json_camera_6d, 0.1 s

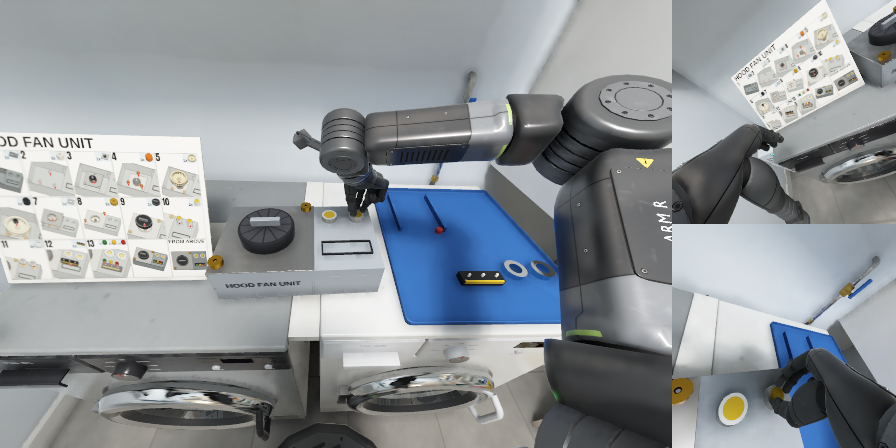R 50 -36 532, -5 74 67, 58 -53 62, 13, tips 15 34 124, 24 62 125, 6 61 125, -10 40 66, -21 39 60. L -499 145 165, -5 74 67, 25 66 -71, 96, tips 15 12 123, 21 -106 124, 4 -106 125, -13 -107 122, -28 -104 102. Base. Head -20 35. Camera 446, 5 -74 -67
{"right": {"position": [0.050, -0.036, 0.532], "rotation": [-0.815, -0.416, 0.403, 0.577, -0.527, 0.624], "gripper": 0.013, "thumb": [0.015, 0.034, 0.124], "index": [0.024, 0.062, 0.125], "middle": [0.006, 0.061, 0.125], "ring": [-0.010, 0.040, 0.066], "little": [-0.021, 0.039, 0.060]}, "left": {"position": [-0.499, 0.145, 0.165], "rotation": [0.966, -0.137, 0.217, 0.253, 0.658, -0.709], "gripper": 0.096, "thumb": [0.015, 0.012, 0.123], "index": [0.021, -0.106, 0.124], "middle": [0.004, -0.106, 0.125], "ring": [-0.013, -0.107, 0.122], "little": [-0.028, -0.104, 0.102]}, "base": [0.000, 0.000, 0.000], "head": [-0.350, 0.610]}

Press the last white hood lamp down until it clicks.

{"right": {"position": [0.050, -0.029, 0.537], "rotation": [-0.815, -0.417, 0.402, 0.577, -0.527, 0.624], "gripper": 0.012, "thumb": [0.015, 0.034, 0.125], "index": [0.023, 0.062, 0.125], "middle": [0.006, 0.060, 0.125], "ring": [-0.010, 0.040, 0.066], "little": [-0.021, 0.039, 0.060]}, "left": {"position": [-0.499, 0.146, 0.165], "rotation": [0.966, -0.137, 0.217, 0.253, 0.658, -0.709], "gripper": 0.096, "thumb": [0.015, 0.012, 0.123], "index": [0.021, -0.106, 0.124], "middle": [0.004, -0.106, 0.125], "ring": [-0.013, -0.107, 0.122], "little": [-0.028, -0.104, 0.102]}, "base": [0.000, 0.000, 0.000], "head": [-0.350, 0.610]}
